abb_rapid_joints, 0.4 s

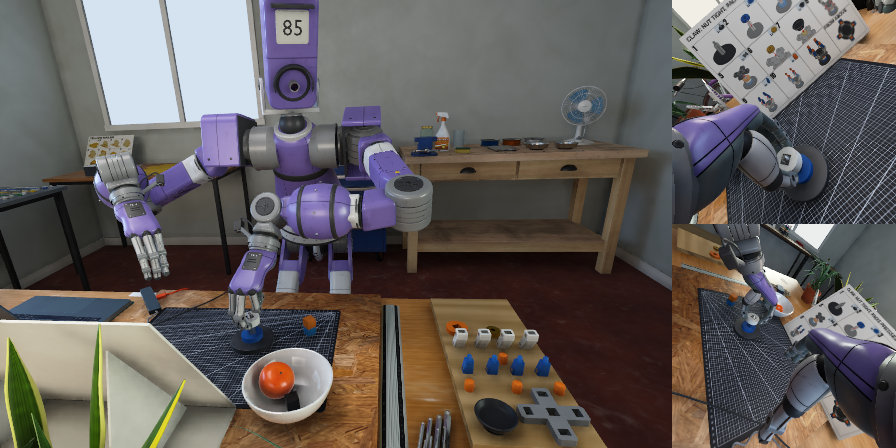R joints 41 62 6 129 82 -83 -8, 416 -258 171, 0 -1 -100, 70 71 -1, 96, tips 15 -12 123, 21 106 124, 4 106 125, -13 107 122. L joints 105 23 -92 117 35 -85 85, 470 -38 75, 0 -1 -100, -98 19 0, 31, tips 15 -22 125, 24 -68 126, 7 -68 126, -10 -43 56. Torso joints 359. Base. Camera 1081 223 479, -94 -11 -32, -11 99 -4
T_ROB_R: MoveAbsJ [40.8,61.6,5.7,128.7,81.5,-82.9,-8.4], vmax, fine, tool0;
T_ROB_R: g_MoveTo 96.0;
T_ROB_R: Set_thumb [15.1,-12.1,123.0];
T_ROB_R: Set_index [21.1,105.7,124.2];
T_ROB_R: Set_middle [4.0,106.4,125.3];
T_ROB_R: Set_ring [-12.5,106.8,121.6];
T_ROB_L: MoveAbsJ [104.5,23.0,-92.4,116.7,35.2,-84.8,85.4], vmax, fine, tool0;
T_ROB_L: g_MoveTo 31.3;
T_ROB_L: Set_thumb [14.9,-21.5,124.7];
T_ROB_L: Set_index [24.3,-68.0,125.6];
T_ROB_L: Set_middle [6.9,-67.5,125.9];
T_ROB_L: Set_ring [-10.4,-43.0,55.7];
Set_torso [358.7];
Set_base [0.0,0.0,0.0];

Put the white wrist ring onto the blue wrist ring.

T_ROB_R: Set_thumb [14.9,-12.0,123.1];
T_ROB_R: Set_index [21.1,105.6,124.3];
T_ROB_R: Set_middle [3.9,106.3,125.3];
T_ROB_R: Set_ring [-12.6,106.7,121.6];
T_ROB_L: MoveAbsJ [102.0,22.9,-93.9,115.2,31.9,-83.0,85.7], vmax, fine, tool0;
T_ROB_L: g_MoveTo 16.6;
T_ROB_L: Set_thumb [15.3,-33.1,122.6];
T_ROB_L: Set_index [23.1,-63.2,124.5];
T_ROB_L: Set_middle [6.5,-61.5,123.9];
T_ROB_L: Set_ring [-10.4,-42.2,56.2];
